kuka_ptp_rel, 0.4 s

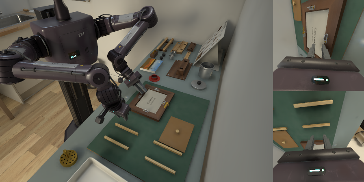R joints 106 27 -110 82 -65 30 46, 545 -69 112, -8 33 -94, -97 -24 0, 30. L joints 109 27 -132 133 -80 -52 -54, 447 191 53, 72 18 -67, -65 -16 -74, 22. Torso joints 654. Base. Camera 951 -389 690, -54 55 -64, 73 69 -2

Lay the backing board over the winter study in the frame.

R: PTP_REL {A1 -0.08, A2 0.00, A3 -0.02, A4 0.01, A5 0.07, A6 -0.08, A7 0.01}
L: PTP_REL {A1 9.36, A2 2.18, A3 0.08, A4 1.95, A5 4.73, A6 7.91, A7 -4.42}
SET_torso({t1 0.9})
